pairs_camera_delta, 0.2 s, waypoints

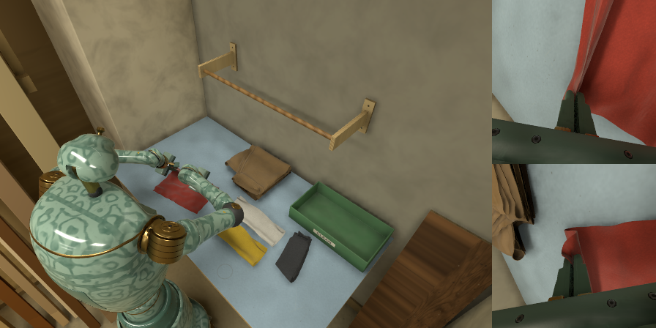R -192 100 1466, 27 26 93, -45 89 -11, 2. L -379 24 1554, 25 26 94, -42 90 -13, 3. Base. Camera 1158, -2 -71 -70

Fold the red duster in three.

R: position x=+6 y=-19 z=-3 rotation rx=-1.2 ry=-0.5 rz=+0.9 grip=+2 | L: position x=+5 y=-17 z=-4 rotation rx=-1.5 ry=-0.4 rz=+0.5 grip=-3 | base forward=+0 left=+0 turn_left=+0.0
